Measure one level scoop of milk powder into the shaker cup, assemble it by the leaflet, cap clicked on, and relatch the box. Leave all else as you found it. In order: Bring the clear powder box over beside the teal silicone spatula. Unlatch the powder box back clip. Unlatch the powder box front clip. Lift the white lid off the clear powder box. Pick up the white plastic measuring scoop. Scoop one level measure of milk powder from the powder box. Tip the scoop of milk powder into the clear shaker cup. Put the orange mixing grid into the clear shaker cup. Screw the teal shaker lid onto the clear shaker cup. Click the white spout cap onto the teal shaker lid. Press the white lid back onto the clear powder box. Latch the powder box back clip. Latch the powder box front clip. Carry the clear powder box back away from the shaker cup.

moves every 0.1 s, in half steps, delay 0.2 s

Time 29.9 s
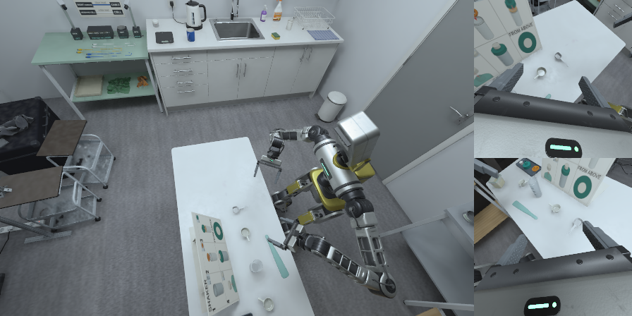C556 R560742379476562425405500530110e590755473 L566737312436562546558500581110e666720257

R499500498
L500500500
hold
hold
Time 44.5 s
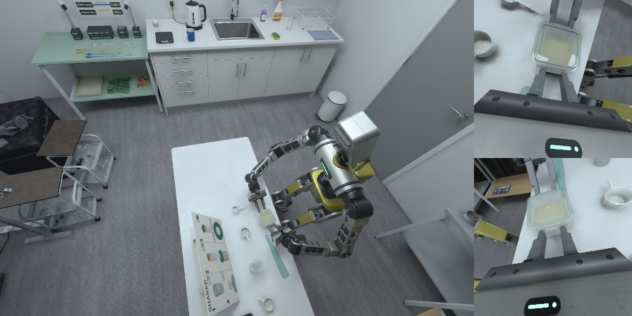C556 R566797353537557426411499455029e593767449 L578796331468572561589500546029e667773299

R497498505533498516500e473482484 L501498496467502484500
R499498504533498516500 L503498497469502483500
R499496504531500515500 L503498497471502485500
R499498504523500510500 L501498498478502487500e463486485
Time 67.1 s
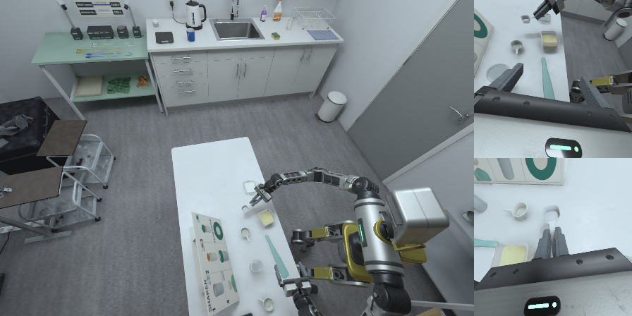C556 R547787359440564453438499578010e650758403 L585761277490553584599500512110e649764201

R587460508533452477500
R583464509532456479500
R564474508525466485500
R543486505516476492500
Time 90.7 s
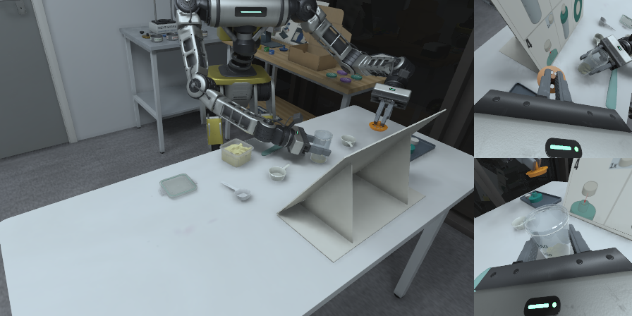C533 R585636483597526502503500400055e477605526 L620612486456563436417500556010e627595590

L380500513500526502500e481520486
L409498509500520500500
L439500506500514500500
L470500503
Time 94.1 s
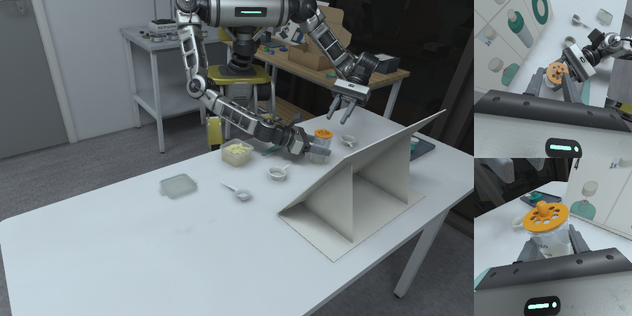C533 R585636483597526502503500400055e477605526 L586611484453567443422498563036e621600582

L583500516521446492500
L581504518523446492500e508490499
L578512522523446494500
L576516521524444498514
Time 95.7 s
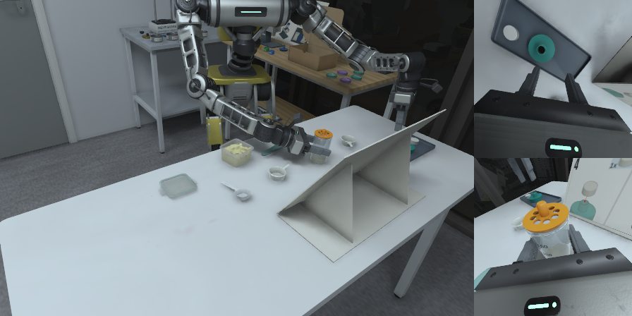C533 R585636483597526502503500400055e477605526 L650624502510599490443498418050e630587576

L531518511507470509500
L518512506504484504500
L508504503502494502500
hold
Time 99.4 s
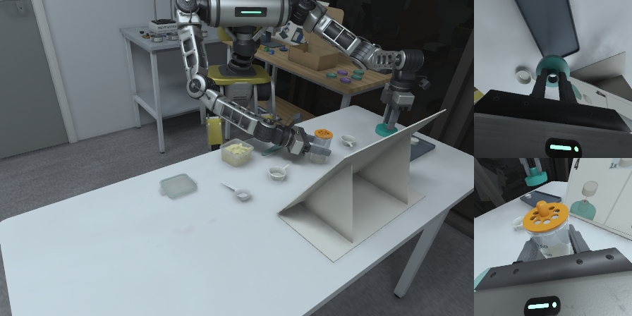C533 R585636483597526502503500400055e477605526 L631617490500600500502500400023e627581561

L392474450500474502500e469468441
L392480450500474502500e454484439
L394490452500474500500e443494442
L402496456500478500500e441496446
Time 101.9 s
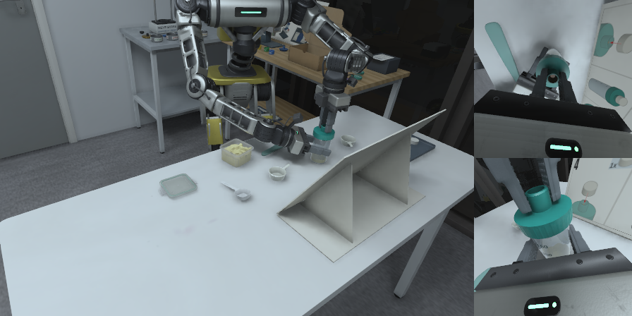C533 R585636483597526502503500400055e477605526 L579619482500600499537499407023e614578544

hold
hold
L500502500502522500500
L500502500502548500500
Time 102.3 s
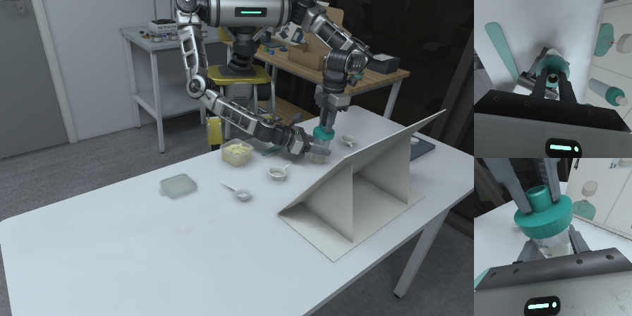C533 R585636483597526502502500400055e477605526 L579619482500600499537499407023e614578544

L500502500500576500500
L500502500500596500500
L500502500502606500500
L500502500502608500500
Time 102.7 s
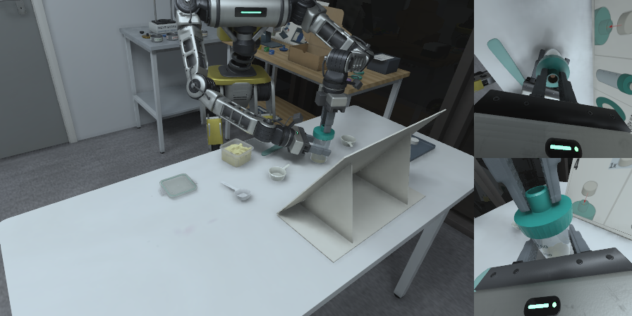C533 R585636483597526502502500400055e477605526 L579619482500600500505500400023e615577544

L500502502500608500500
L500502502500608500500
L500502502500608500500
L500502500500608500500
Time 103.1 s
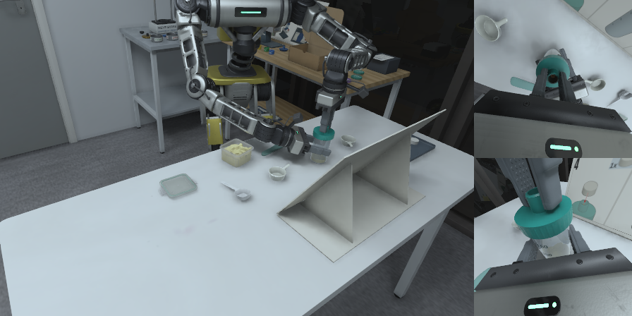C533 R585636483597526502503500400055e477605526 L579619482500600500440500420023e617574543

L500502500500608500500
L500502500500608500500
L500502500500608500500
L502502500500608500500
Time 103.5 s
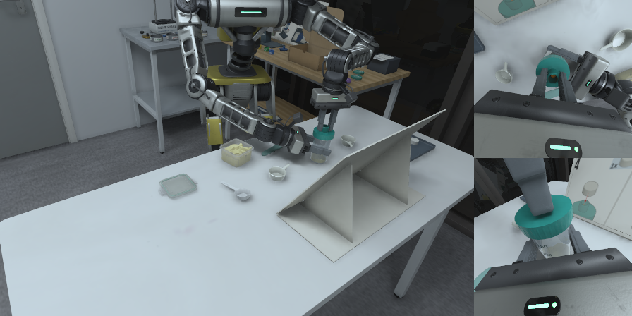C533 R585636483596526502503499400055e477605526 L579619482500600500400500497023e618571543

L502502500500608500500
L502502500500608500500
L502502500500608500500
L502502500500608500500
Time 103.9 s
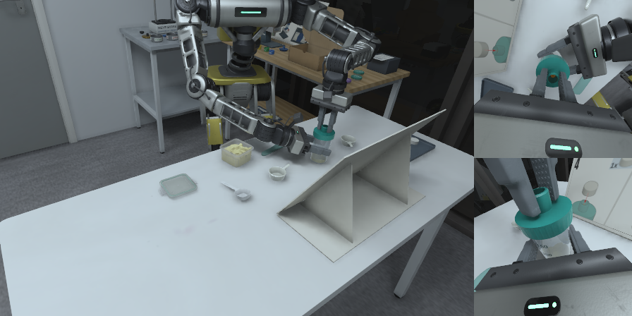C533 R585636483596526502503500400055e477605526 L579619482500600500428500569023e618568543

L502502500500608500500
L502502500500608500500
L502502500500608500500
L502502500500608500500
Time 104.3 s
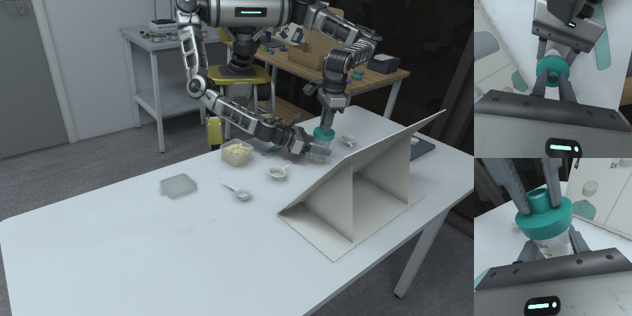C533 R585636483596526502502500400055e477605526 L579619482500600500500500600023e619566542

L502502498500608500500
L502502498500608500500
L500502498500608500500
L500502500500604500500
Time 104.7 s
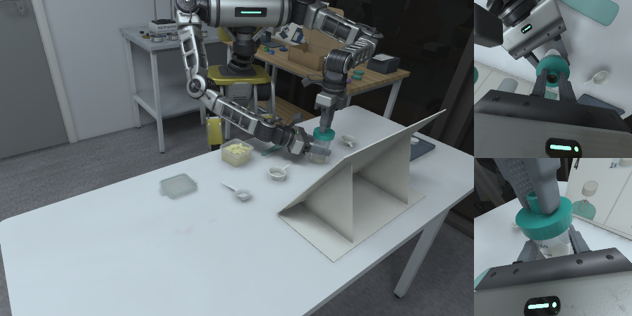C533 R585636483596526502502500400055e477605526 L579619483500600500572500570023e619564542

L500502500500586500500
L500502500500564500500
L500502498500534500500
L500502498502512500513
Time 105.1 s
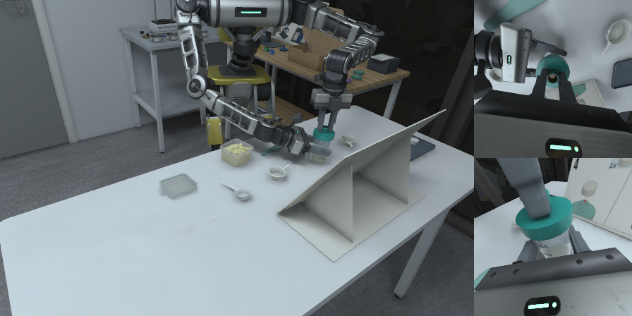C533 R585636483597526502502500400055e477605526 L579620482500600500599500511023e620563542

hold
L500502500
hold
hold
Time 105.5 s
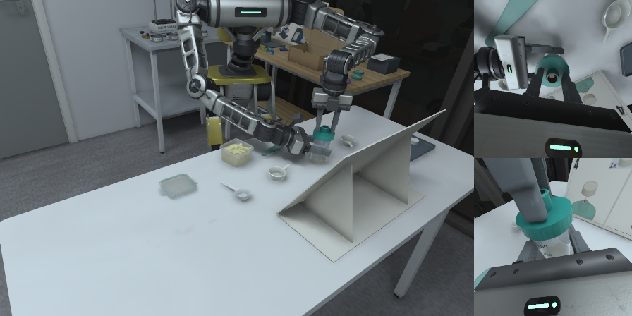C533 R585636483597526502503500400055e477605526 L580620482500600500599500488036e620563542

hold
L500500500500476500500
L500500500500450500500
L500500500500424500500
L500500500498404500500
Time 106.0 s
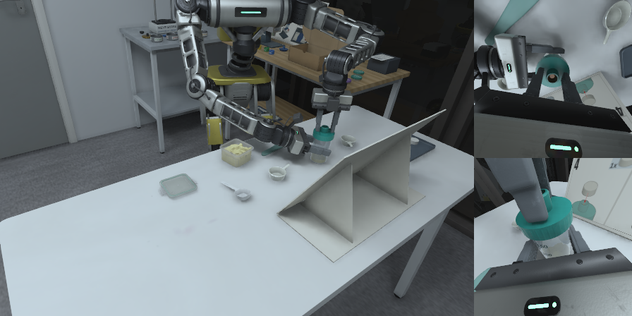C533 R585636483597526502503500400055e477605526 L579620482500600500600500495036e620563542

L500500500500394500500
L500500500500392500500
L498500500500392500500
L498500500500392500500
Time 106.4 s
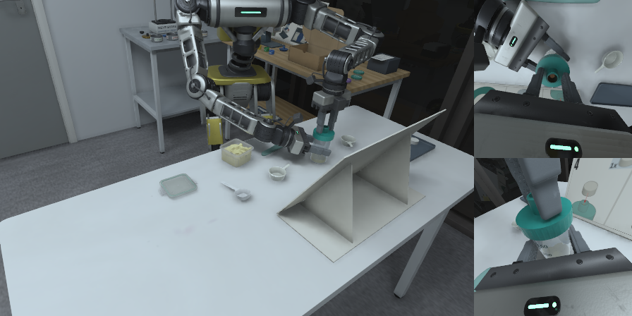C533 R585636483597526502503500400055e477605526 L579620482500600500582500557036e620564542

L500500500500392500500
L502500500500392500500
L500500500500392500500
L500500500500392500500
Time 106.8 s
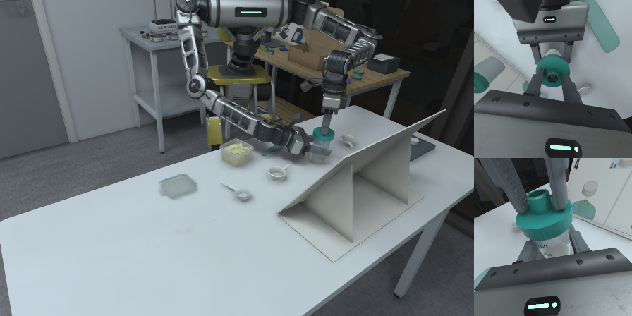C533 R585636483597526502503500400055e477605526 L579620482500600500516500599036e619566543

L500500500500392500500
L500500500500390500500
L500500500500390498500
L500500500502392500500
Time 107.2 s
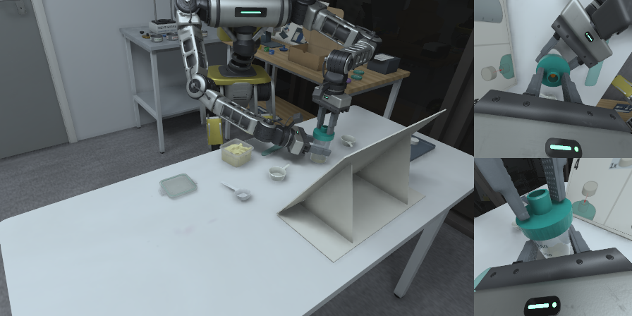C533 R585636483597526502503500400055e477605526 L579620482500600500440500580036e619568543

L500500500500392500500
L500500500500392500500
L500500500500392500500e492518501
L500500500500392500500
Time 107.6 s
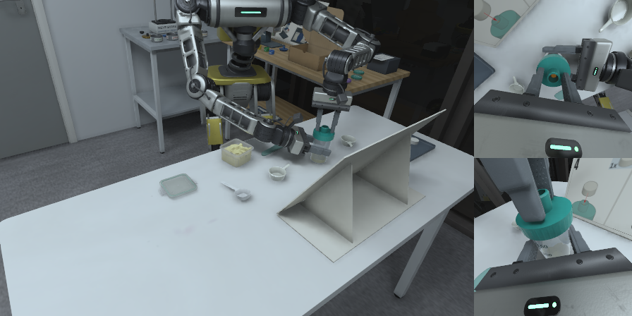C533 R585636483597526502503500400055e477605526 L579620482500600500402499521036e618570543

L500502500500392498500
L500500500500392498500
L500500500500392500500
L500500500500392500500
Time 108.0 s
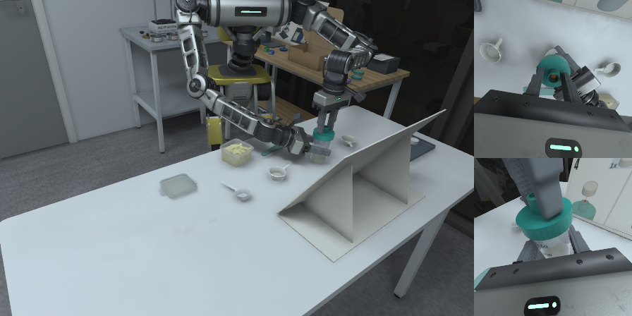C533 R585636483597526502503500400055e478605526 L579620482500600500423500436036e617573544

L500500500500392500500
L500500500500394500500
L500500500500414500500
L498500500500438500500
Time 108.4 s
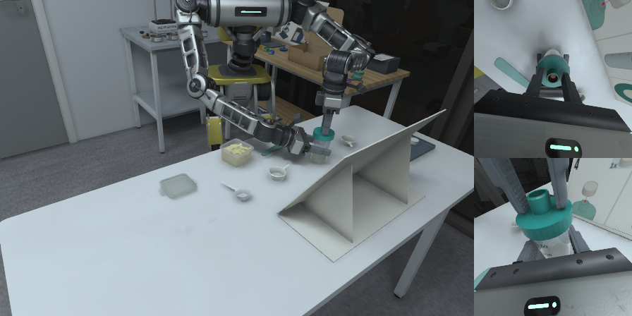C533 R585636483597526502503500400055e478605526 L579620482500600500492500400036e615576544

L500502500500466500500
L500500500
hold
L500500500500500500464
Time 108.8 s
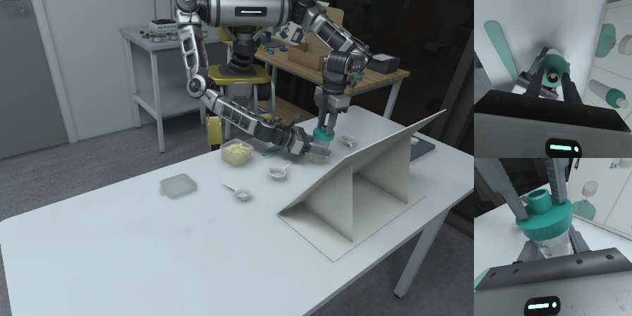C533 R585636483597526502503500400055e478605526 L579620482500600500540500408036e614579544

L500500500
hold
hold
hold
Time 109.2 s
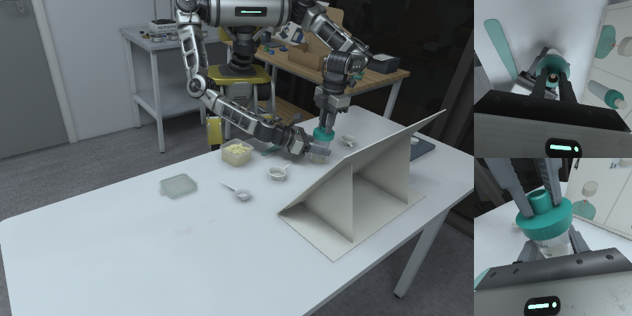C533 R585636483597526502503500400055e478605526 L579620482500600500540500408023e614579544

hold
L500500500500522500500
L500500500500548500500
L500500500500576500500
L500500500500598500500
L500500500500608500500
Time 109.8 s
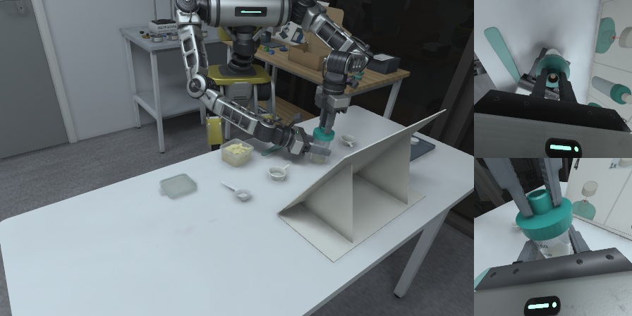C533 R585636483597526502502500400055e477605526 L579620482500600500530500405023e615578544

L500500500500608500500
L500500500500608500500
L500500500500610500500
L500500500500610500500
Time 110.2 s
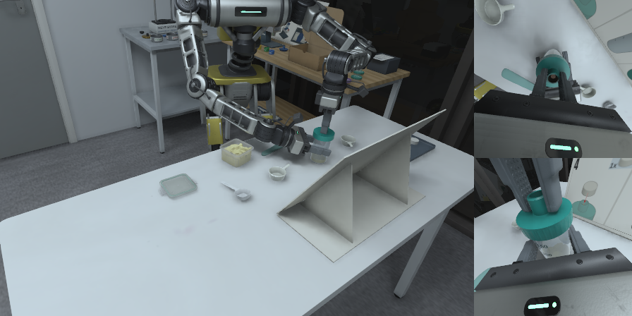C533 R585636483597526502502500400055e478605526 L579620482500600500451500413023e616574544

L500500500500608500500
L500500500500608500500
L500500500500608500500
L500500500500610500500
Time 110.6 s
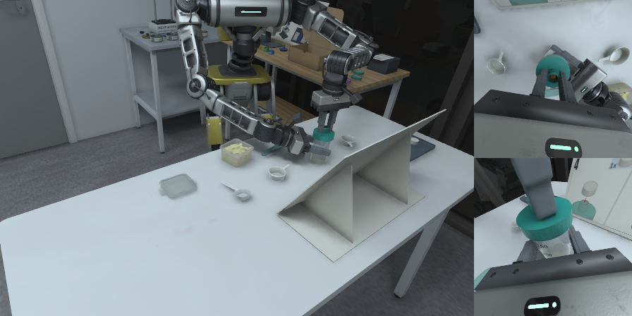C533 R585636483597526502502500400055e477605526 L579620482500600500403500475023e617571543

L500500500500610500500
L500500500500608500500
L500500500500608500500
L500500500500608500500
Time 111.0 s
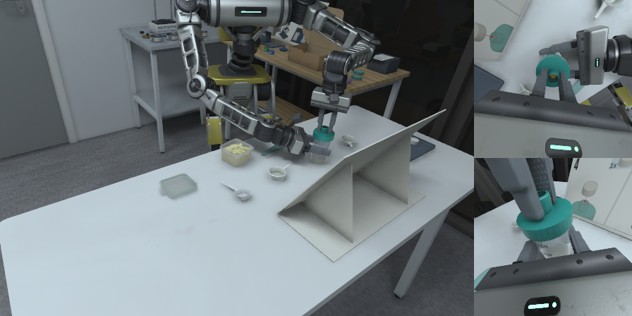C533 R585636483597526502502500400055e478605526 L579620482500600500415500553023e618569543

L502500500500610500500
L502500500500610500500
L500500500500608500500
L500500500500608500500
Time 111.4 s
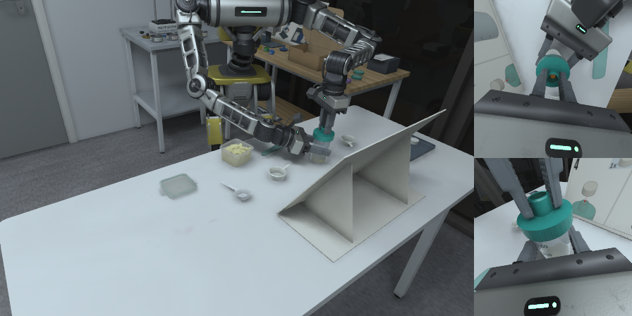C533 R585636483597526502502500400055e478605526 L579620482500600500479500598023e619567543

L500500500500610500500
L500500500500610500500
L500500500500608500500
L500500502500610500500
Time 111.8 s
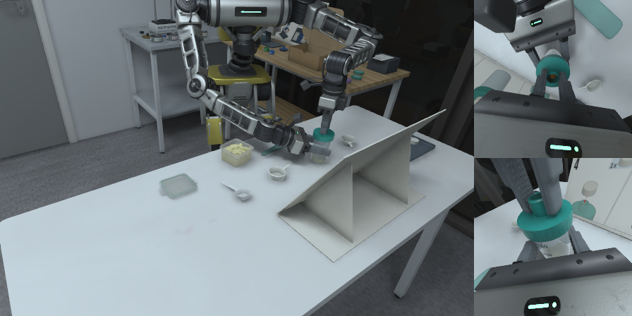C533 R585636483597526502502500400055e478605526 L579620482500600500547500588023e619565542

L500500502500608500500
L502500500500590500500
L500500500502566500500
L500500500502538500500
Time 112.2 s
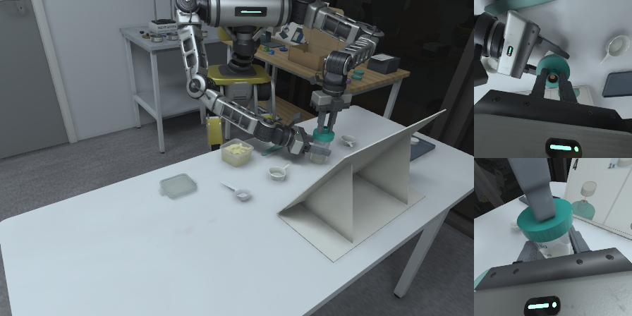C533 R585636483597526501501500400055e477605526 L579620482500600499598500520024e620563542

hold
hold
Le500508502
Le498522504
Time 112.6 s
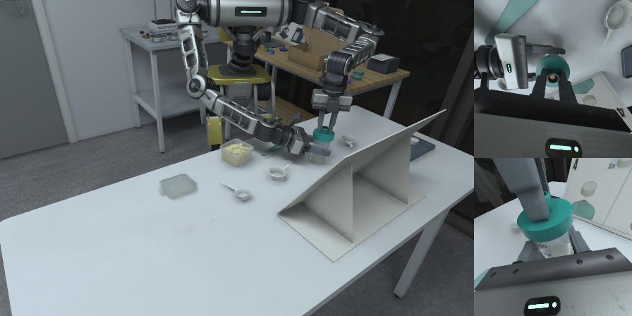C533 R585636483597526501501500400055e477605526 L579620482500600500599500490023e620562542

Le491542505
Le489546507
Le485548507
Le483548506
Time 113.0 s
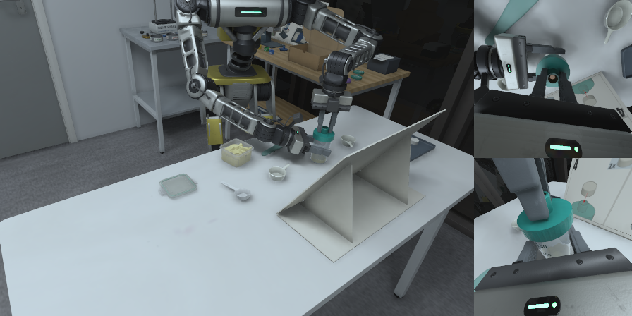C533 R585636483597526501501500400055e477606526 L579620482500600500599500490023e619567543

Le479548506
Le477544506
Le473544505
Le474538503
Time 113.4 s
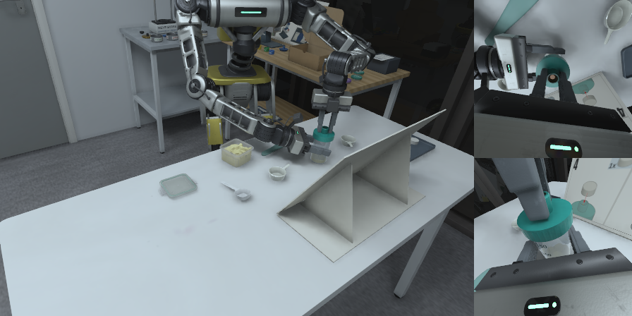C533 R585636483597526502502500400055e477606526 L579620482500600500599500490023e615577544

hold
hold
L500500500498502500522
hold
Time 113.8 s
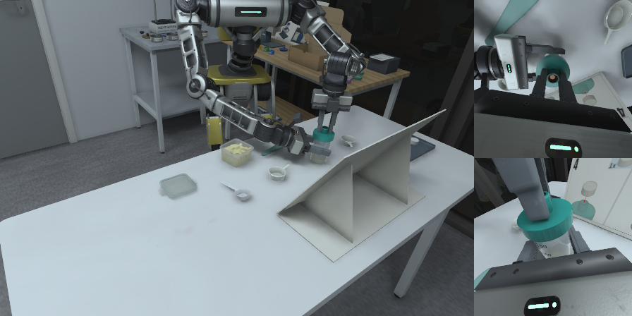C533 R585636483597526502502500400055e477605526 L579620482500600500599500490023e610585545

hold
hold
hold
L500490500
L502480500
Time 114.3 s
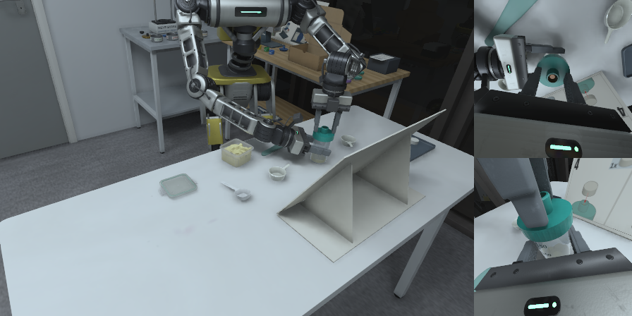C533 R585636483597526503503500400055e477605526 L579620482500600500599500489045e611585545

L508468499502494500500e511474491
R500500500 L520462500506486501500e519460490
L538466500510472503500e525456494
L555478497512458503500e528456501
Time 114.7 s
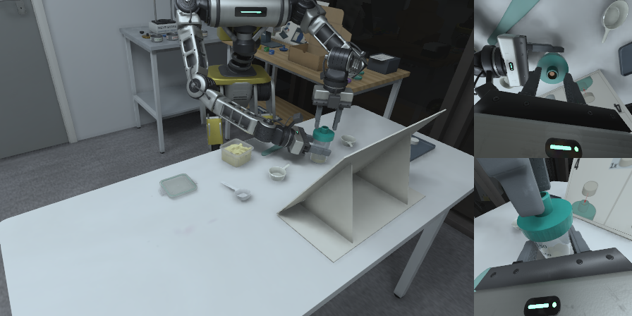C533 R585636483597526503503500400055e477605526 L580617482500600500600500490045e612582544

L569490497514450505500e530454503
L575496497516446506500e530450505
L575496497518444506500e522452502
L575496495516444506500e512464497
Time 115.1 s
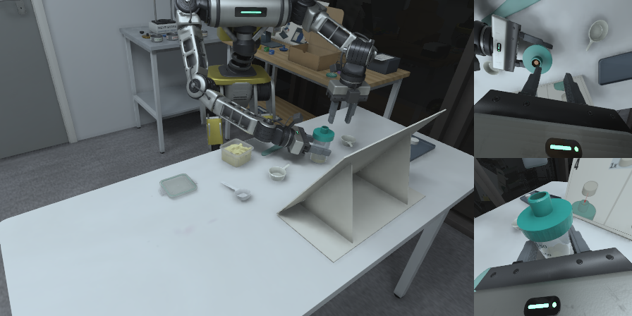C533 R585636483597526502503500400055e477605526 L591611482496600508598502518045e617572544

L572498499516444506500e506478499
L572502505513444507500
L569504513511444509500
L566508520511444511500
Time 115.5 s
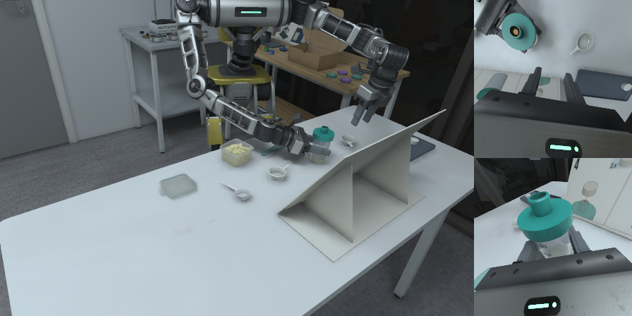C533 R585636483597526502503500400055e477605526 L607611481486598517582502557045e621565544

L562512526511446513500
L563514530509444513500
L563514530507444515500
L564514528505444515500
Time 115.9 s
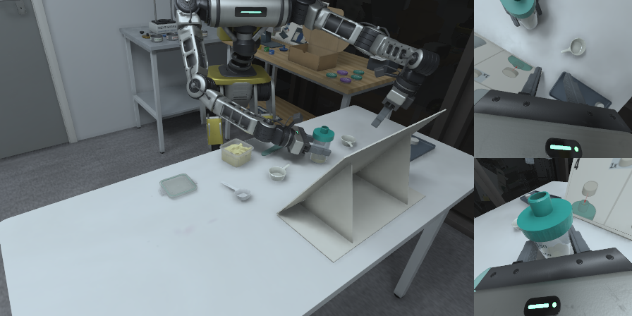C533 R585636483597526502503500400055e477605526 L621612485471594516551501586045e624564547

L562512526502446516500
L564512524500444516500
L564514526500444516500
L564514528498444516500
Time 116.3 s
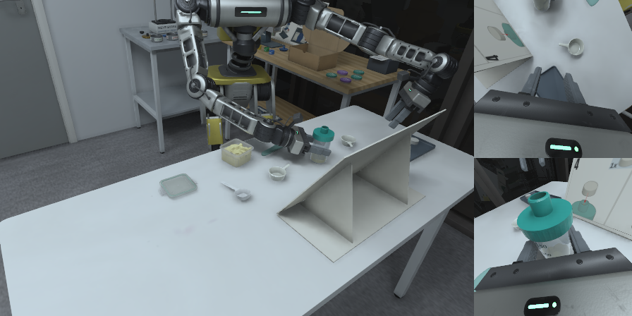C533 R585636483597526502503500400055e477605526 L635615491456590504512501599045e629566555

L561516532494444516500
L559518536493444513500
L554522541491444513500
L552522545487446513500
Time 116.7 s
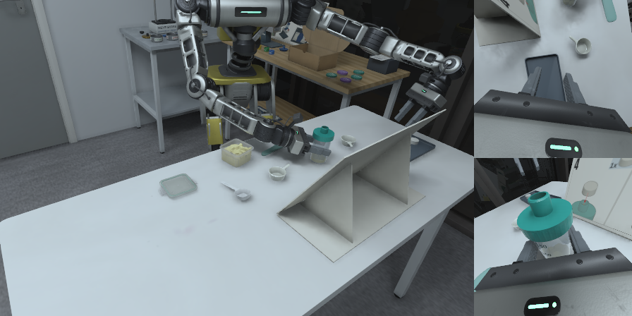C533 R585636483597526502503500400055e477605526 L649618497448583482469501595045e635568565

L552522549487446511500
L552520549487444511500
L554520547487444511500
L556522550487444511500
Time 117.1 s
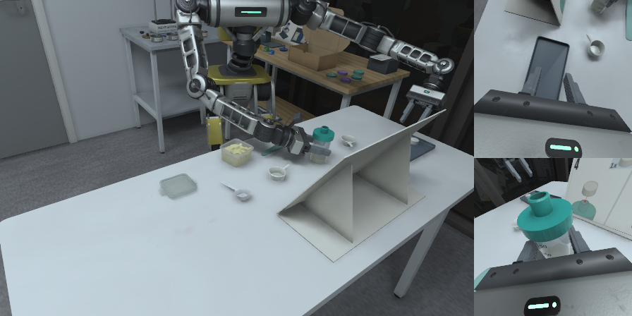C533 R585636483597526502503500400055e477605526 L659622506452577458438504578045e640570587

L554522549487446511500
L550522547489450511500
L539518536491460509500
L528512525493472505500
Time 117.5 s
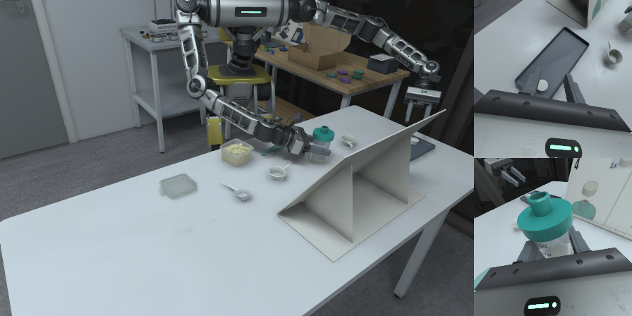C533 R585636483597526503503500400055e477605526 L672627517472567432409503541045e642564604

L515506513498486504500
hold
L500502500500500500500
hold
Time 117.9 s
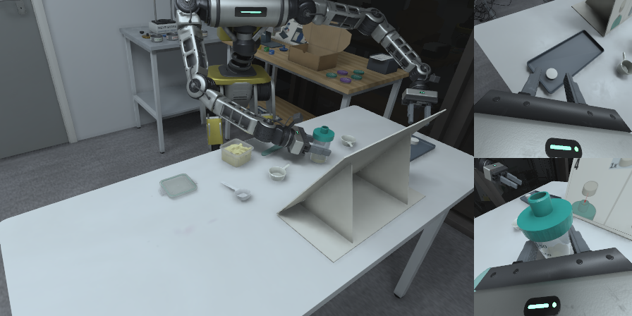C533 R585636483597526502503500400055e477605526 L678630523484563424402500520045e642559608

hold
L498508496
L495518489
L494534481
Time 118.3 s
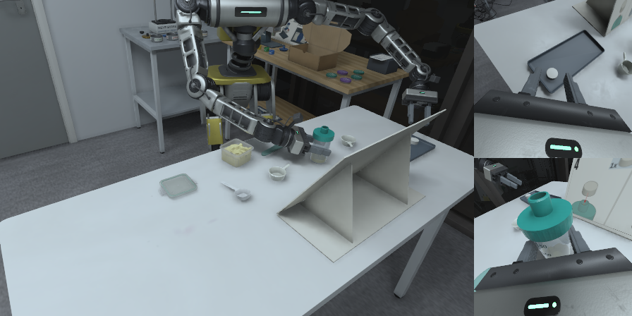C533 R585636483597526502503500400055e477605526 L678630523485563424402500520045e642559608

L493548473
L493550473
L494544477
L495532485
